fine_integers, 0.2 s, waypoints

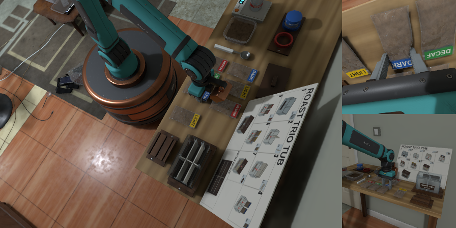R 613 256 792, 0 0 -100, -52 86 0, 46. Camera 984 97 1640, -39 1 -92, 45 87 -18
61259,25595,79206,8404,-30253,9,4607

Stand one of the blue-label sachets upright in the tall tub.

61239,25595,79201,8409,-30253,8,4908
